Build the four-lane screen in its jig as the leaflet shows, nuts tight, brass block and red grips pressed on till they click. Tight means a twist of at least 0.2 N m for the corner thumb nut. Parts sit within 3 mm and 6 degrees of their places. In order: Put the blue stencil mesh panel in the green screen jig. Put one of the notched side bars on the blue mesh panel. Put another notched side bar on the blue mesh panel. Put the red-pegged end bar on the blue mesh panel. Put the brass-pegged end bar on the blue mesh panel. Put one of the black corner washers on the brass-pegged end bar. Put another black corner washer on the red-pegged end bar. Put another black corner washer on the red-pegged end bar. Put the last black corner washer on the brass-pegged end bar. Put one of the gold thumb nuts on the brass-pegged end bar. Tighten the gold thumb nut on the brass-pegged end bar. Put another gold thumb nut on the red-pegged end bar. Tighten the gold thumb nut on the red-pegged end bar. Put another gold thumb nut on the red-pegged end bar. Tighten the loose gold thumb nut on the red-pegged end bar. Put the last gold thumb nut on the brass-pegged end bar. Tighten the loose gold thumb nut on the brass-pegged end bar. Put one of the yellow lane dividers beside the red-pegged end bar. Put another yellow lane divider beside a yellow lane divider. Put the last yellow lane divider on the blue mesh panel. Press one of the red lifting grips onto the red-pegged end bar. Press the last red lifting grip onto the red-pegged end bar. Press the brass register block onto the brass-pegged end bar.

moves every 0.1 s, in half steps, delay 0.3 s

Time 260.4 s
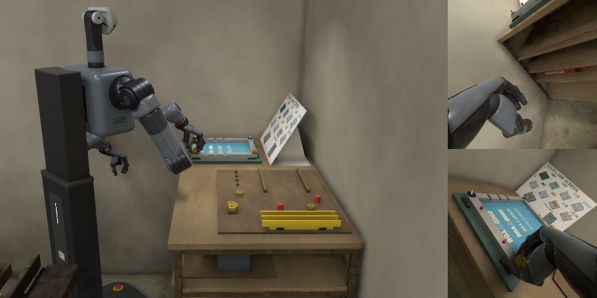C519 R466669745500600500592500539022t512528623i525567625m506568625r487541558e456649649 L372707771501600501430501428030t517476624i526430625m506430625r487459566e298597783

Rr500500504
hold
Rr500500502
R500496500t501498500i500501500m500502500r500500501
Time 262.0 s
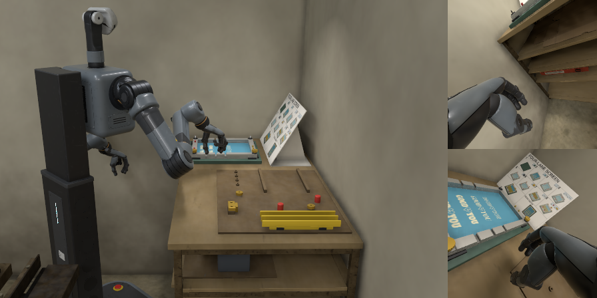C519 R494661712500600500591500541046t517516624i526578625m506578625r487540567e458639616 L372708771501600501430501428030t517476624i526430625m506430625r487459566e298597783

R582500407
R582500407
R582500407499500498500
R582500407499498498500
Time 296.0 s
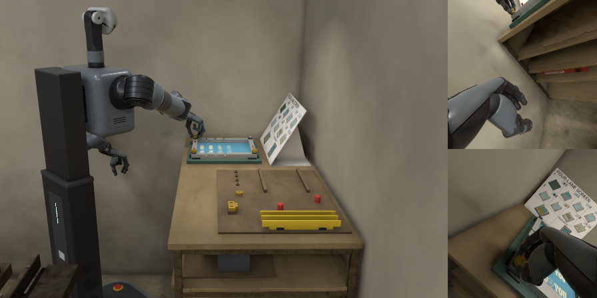C519 R465669804500600500600500506017t515529623i525563624m506563624r486542557e452612710 L372707771501600501431501428030t517476624i526430625m506430625r487459566e298597783

hold
Rt503514496i499492498m500493497
R497498500t499500500i500499500m500500501e502492506
Rt500499500i500501500m500501500e504492505
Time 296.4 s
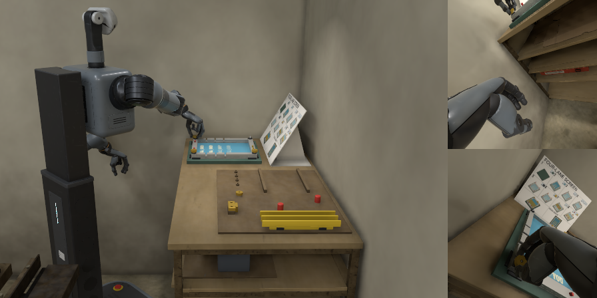C519 R465669804499600501600501493017t516529623i525563625m506562624r486542557e445609715 L372707771501600501430501428030t517476624i526430625m506430625r487459566e298597783

Rt500498500i500501500m500501500
Rt500498500i500502500m500501499
Rt500497500i500502500m500502500
R500500500t501496500i500504499m500505499r500499504
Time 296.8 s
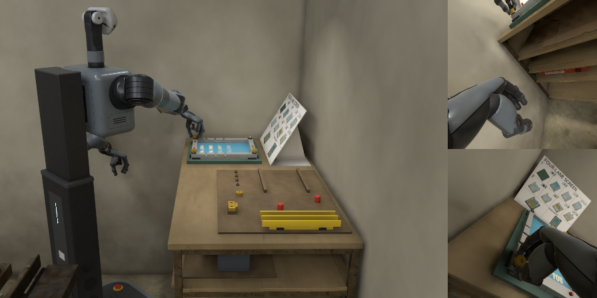C519 R465669804499600500600501492021t515527623i525566625m506565625r486542557e446608715 L372707771501600501430501428030t517476624i526430625m506430625r487459566e298597783

R501500502500496500500t501497500i500504499m500506499r500499505
R503500500500468500500i500502499m500504499r500499505e552500479
R502500499500440500500i500501500m500501500r500499505
R503502495500422500500r500499505
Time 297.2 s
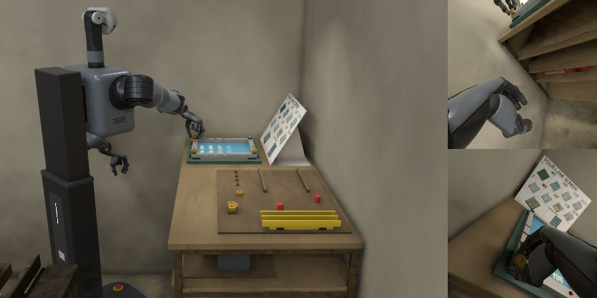C519 R464669804499600501600501493028t516524623i526569625m506568625r487542559e446608715 L372707771501600501431501428030t517476624i526430625m506430625r487459566e298597783

R501502494500412500500
R500500497501408502500
R500500497500408503500m500499500
R502498499500432500500
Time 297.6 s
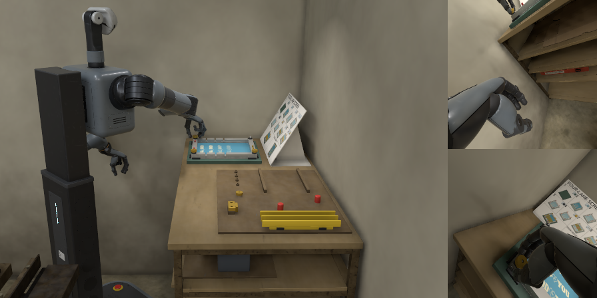C519 R465669804500600500592500539031t516523623i526571624m506571624r487540565e460608707 L372707771501600501431501428030t517476624i526430625m506430625r487459566e298597783

R502498499501470502500
hold
hold
R500500500500500500500
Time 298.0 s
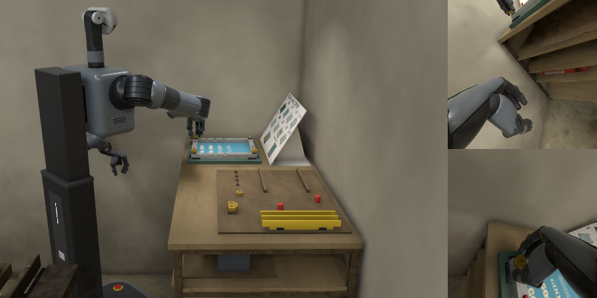C519 R465669804500600500557500582030t516523623i526571624m506570624r487540566e474607696 L372707771501600501430501428030t517476624i526430625m506430625r487459566e298597783

hold
hold
Rt501502500i500498500m500497500
R500498500t501504500i500496500m500496500
Rm500496500
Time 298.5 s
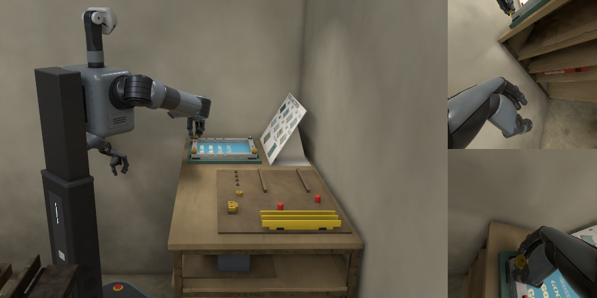C519 R465669804499600500557500582030t516523623i526571624m506570624r487540566e474608695 L372707771501600501431501428030t517476624i526430625m506430625r487459566e298597783

R500500500t500503500i500496500m500496500
Rt500503500i500496500m500496500
Ri500499500m500496500
Rt500500501i500501500m500501500
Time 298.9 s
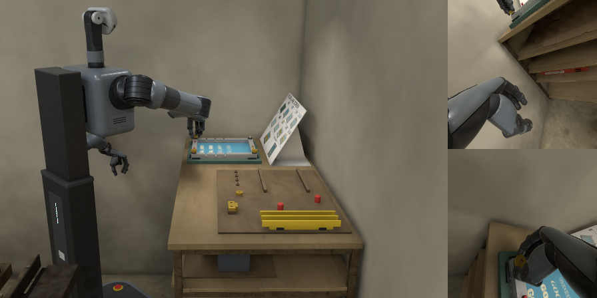C519 R465668804499600500557500582023t517527623i525567624m506566624r487540566e474607695 L372707771501600501431501428030t517476624i526430625m506430625r487459566e298597783

Rt501509498i500495499m500496498r500500499
Rt502519494i499489497m500491496r500500497
Rt502519493m500490496
R500500500500508500500t502519494i499489497m500489496r500500497
R500500500500518500500t502519494i499488497r500500497
R500500500500526500500
R499500498500532500500t504523492i499487496m500488495r500500497
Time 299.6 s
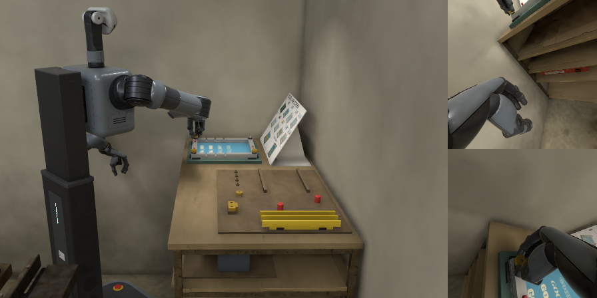C519 R465669804499600500559500581017t517530623i525565624m506563624r487540563e474608696 L372707771501600501431501428030t517476624i526430625m506430625r487459566e298597783

R499500498500534500500t505526490i499486495m500487494e481500521
R500500500499536498500t506527490m500486494r500501497
R499500498499536498500
R499500498500532500500t508527489r500501498
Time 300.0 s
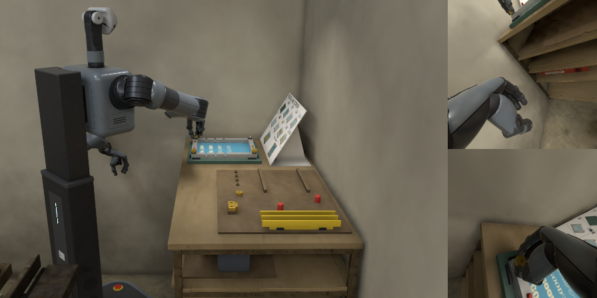C519 R465669804499600501575500566017t514530623i525564624m506563624r487540560e470609699 L372707771501600501431501428030t517476624i526430625m506430625r487459566e298597783

R499500498500520500500r500501499
hold
hold
R500500500500512500500
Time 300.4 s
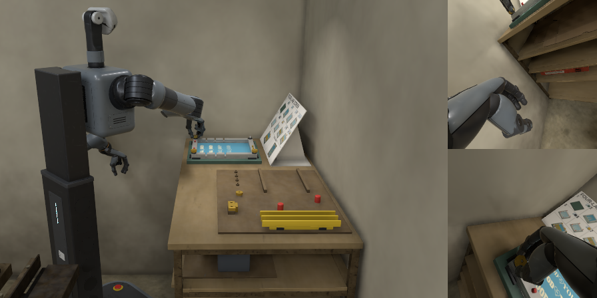C519 R465669804499600501587500549016t513530623i525564624m506563624r487541558e466609703 L372707771501600501431501428030t517476624i526430625m506430625r487459566e298597783

R500500500500526500500
R500500500500538500500t509527490i499486495r500501499
R500500500500546500500
R500500500500550500500
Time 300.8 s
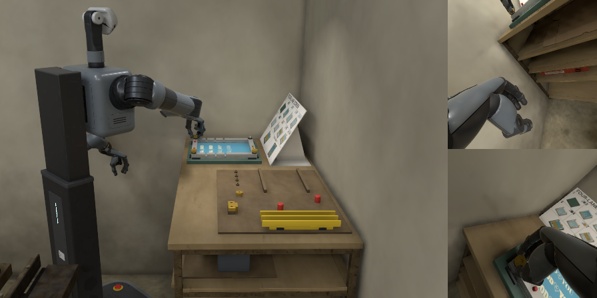C519 R465669804500600501591500542017t514531623i525564624m506563624r487542557e464610704 L372707771501600501431501428030t517476624i526430625m506430625r487459566e298597783

R498500501498546501500
R498500501500528500500
R498500501500512500500
Rt511527489
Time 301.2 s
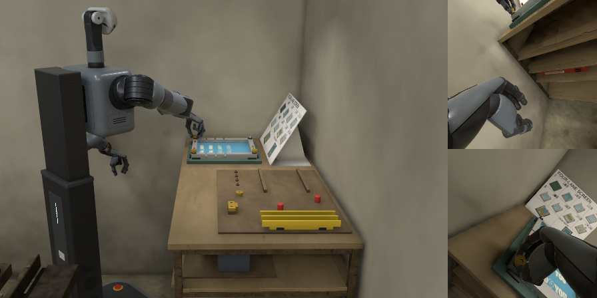C519 R465669804499600501599501510017t514530623i525564624m506563624r486543556e455610710 L372707771501600501431501428030t517476624i526430625m506430625r487459566e298597783

R500500500500500500500
hold
hold
R498498501t508521493i499489497m500489496
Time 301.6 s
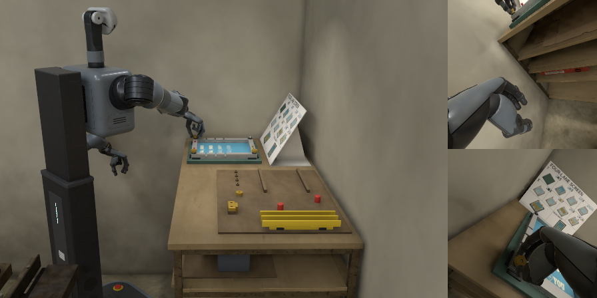C519 R465669804499600500600501502017t514530623i525564624m506563624r486543556e449609713 L372707771501600501430501428030t517476624i526430625m506430625r487459566e298597783

Rt503507498i500496499m500496499
Rt500499500i500501500m500501500
Rt500499500
Rt501499500i500502500m500502500
Rt501498500i500502500m500502500
Rt501494500i500505500m500505500r500499502
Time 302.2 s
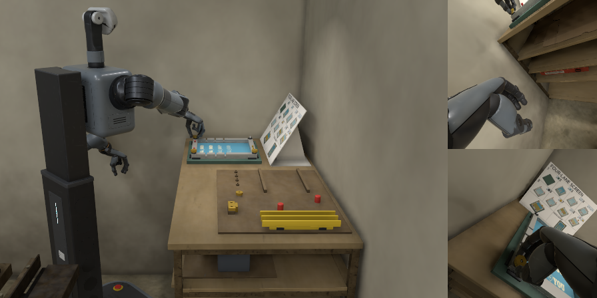C519 R465669804499600500600501502019t514529623i525565624m506564625r486543556e450609713 L372707771501600501430501428030t517476624i526430625m506430625r487459566e298597783

Rt501495500i500505500m500505499r500499505
Rt502497500i500503500r500499505
Rt502499501m500501500r500499505
Ri500499500r500499505
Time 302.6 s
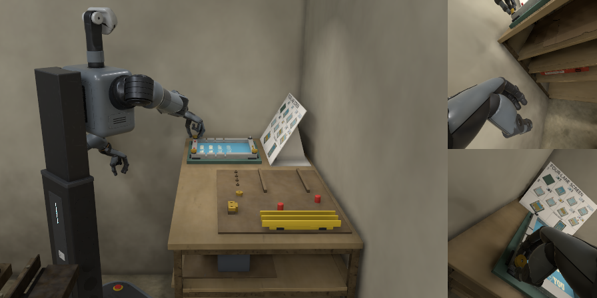C519 R464669804499600500600501502025t515526623i525568624m506568625r486543557e450609713 L372707771501600501431501428030t517476624i526430625m506430625r487459566e298597783

Rr500499505
R502500499500494500500e513494497
R502500499500460500500
R503500498500422500500
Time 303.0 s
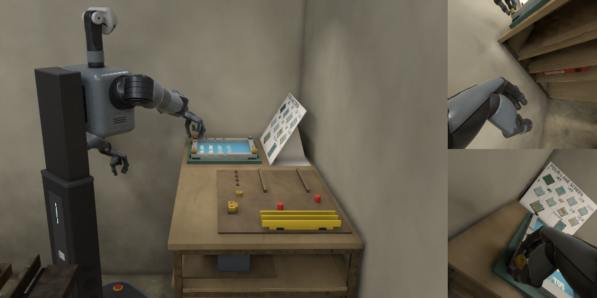C519 R464669804499600500600501502032t517523624i526571624m506571624r487541564e450609713 L372707771501600501431501428030t517476624i526430625m506430625r487459566e298597783

R503502495500402500500
R502500493500402500500e586490434
R499498496501434502500
R497500500501474502500
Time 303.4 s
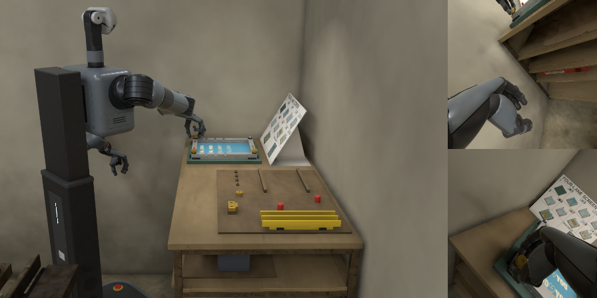C519 R465669804500600500592500540031t517523624i526570624m506571624r487541566e465610703 L372707771501600501431501428030t517476624i526430625m506430625r487459566e298597783

hold
R501500502
hold
hold
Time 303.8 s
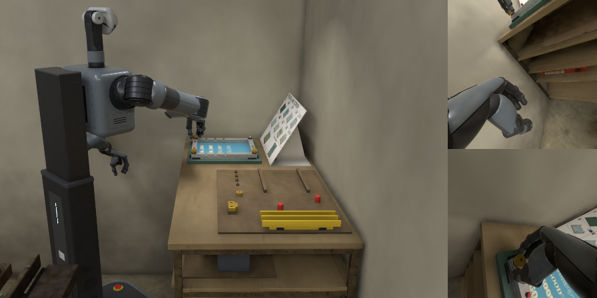C519 R465669803500600500570500572031t517523624i526570624m506571624r487541567e472608698 L372707771501600501430501428030t517476624i526430625m506430625r487459566e298597783

hold
hold
R500498500t500503500i500498500m500498500
R502498499t500506500i500496500m500495500
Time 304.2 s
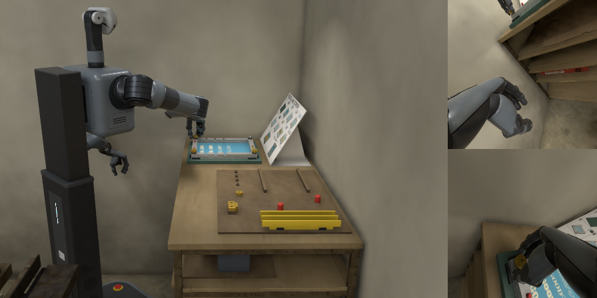C519 R465669804499600501570500572031t517523624i526570624m506571624r487541567e472608698 L372707771501600501431501428030t517476624i526430625m506430625r487459566e298597783

Ri500496500
R502500499t500505500i500496500m500495500
Rt500501500i500496500m500495500
Ri500501500m500495500
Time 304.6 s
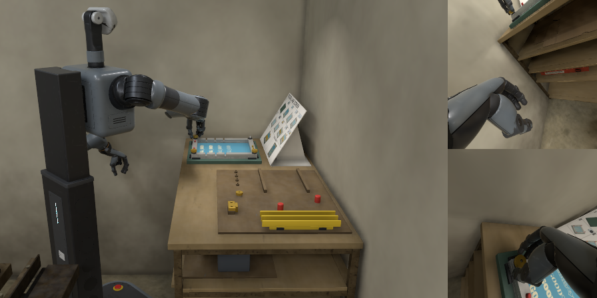C519 R465668804499600501570500572025t517526624i525568625m506568624r487541567e472608698 L372707771501600501431501428030t517476624i526430625m506430625r487459566e298597783

Rt500506498i500498499m500498499
Rt502518495i499493498m500494497r500500498
Rt502524492i499489497m500492496r500500497
R500500500500502500500m500491496
R500500500500510500500t503521493r500500497
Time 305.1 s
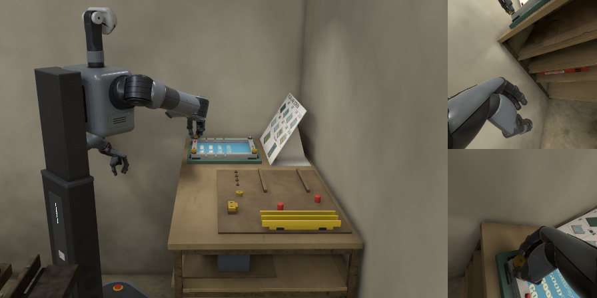C519 R465668804499600500570500572020t517528624i525566624m506563625r487541566e472608698 L372707771501600501431501428030t517476624i526430625m506430625r487459566e298597783

R500500500500520500500t504523492i499488497m500490496r500500497
R500500500500530500500t505526490i499487496m500488495
R500500500500536500500t506529488i499486495m500487494r500500497
R500500500500538500500t507529489
